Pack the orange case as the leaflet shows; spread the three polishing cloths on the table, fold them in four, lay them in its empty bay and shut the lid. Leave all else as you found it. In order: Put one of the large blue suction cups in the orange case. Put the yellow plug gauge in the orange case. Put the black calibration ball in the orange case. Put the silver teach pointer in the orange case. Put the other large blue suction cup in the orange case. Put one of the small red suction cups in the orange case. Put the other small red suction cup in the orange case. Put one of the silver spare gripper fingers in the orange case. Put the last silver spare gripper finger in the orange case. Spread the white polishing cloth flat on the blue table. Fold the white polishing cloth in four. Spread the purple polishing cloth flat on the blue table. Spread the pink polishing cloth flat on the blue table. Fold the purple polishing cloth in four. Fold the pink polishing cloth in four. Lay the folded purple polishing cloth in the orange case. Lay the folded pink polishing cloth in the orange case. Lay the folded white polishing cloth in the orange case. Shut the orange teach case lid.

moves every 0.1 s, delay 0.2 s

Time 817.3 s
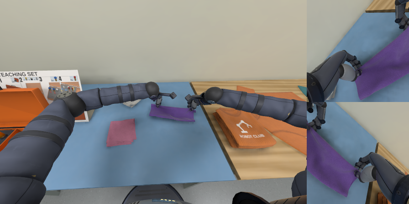C546 R558629357499600494494506600000t516543622i524556624m506555624r490543556l478542551e622562286 L505629365499600494474494403001t516459623i523444624m506443624r490457556l478458551e424571313 E497546

R501506504503500500500 L500506504503500500500
L500502502
R500501500
hold
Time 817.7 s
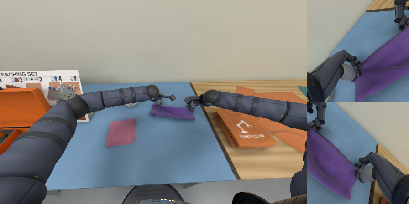C546 R558632360499600498494502600000t516543622i524556624m506555624r490543556l478542551e621564287 L506632367499600498474498403001t516459623i523444624m506443624r490457556l478458551e425573313 E497546

L500501500
R501501500
R501502501500500499500t500504499i499498500m500498499r500500502l500499501 L500501501t500496498i500503499m500502499r499501501l500501501
R501502503t499495501i499502501m501503500r500497504l501499503 L500501503500500499500t500504500i500497500m501497500r499501504l500501502
R501502504500501499500t499486502i500509501m501510501r500498506l501497506e498496504 L500501505t500512502i501491501m501492501r500504507l501503506
R501501505t499489502i500504501m501506501l501498507e497498504 L500501506t499510502i500493501m501494501r500502508l501502507
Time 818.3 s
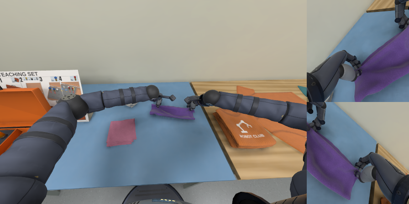C546 R558632361499600498494502600000t516543623i524556624m506555625r490543557l478542551e621564287 L506633368499600498474498403001t516459623i523444624m506443624r490457556l478458551e425574313 E497546

R501500507t499481501i500511500m500512500r500500503e498499503 L501499506t499514501i500489501m500490501
R501500507t499489501i500503500m500503500r500500502 L502499506t500505500i500496500m500496500r500500502
R501500507t499483500i500510500m500510500r500500502l500500501 L502500507t500510500i500491500m500490500r500500501l500500502
R502499508t500491499i500503500m500502500r500500502l500500501 L502499508t500503500i500498500m500497500l500500501
